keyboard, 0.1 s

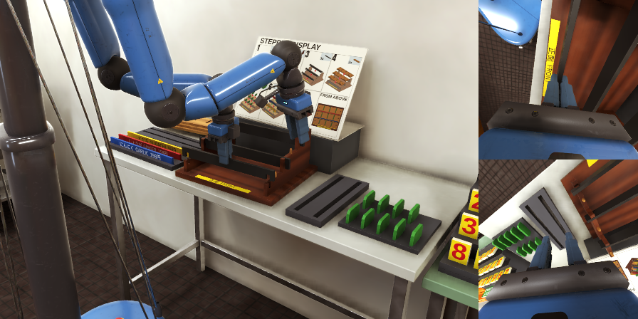R 162 423 1171, 21 97 12, -51 0 86, 30. L -40 540 1287, 4 100 6, 56 -7 82, 7. Base. Camera 636, 0 39 92, 100 0 0

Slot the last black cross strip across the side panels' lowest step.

L> f2 x7
